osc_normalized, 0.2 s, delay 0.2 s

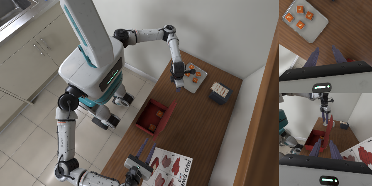R 501 -190 978, 2 91 -42, 100 0 3, 36. L 490 250 884, 19 15 -97, 64 -77 0, 57. Base. Camera 446 -281 1785, -16 36 -92, 87 50 4

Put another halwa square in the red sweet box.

[0.000, 0.000, 0.000, 0.000, 0.000, 0.000, 0.43, 0.174, 0.273, -0.040, 0.003, 0.002, 0.378, 0.11, 0.000, 0.000, 0.000]
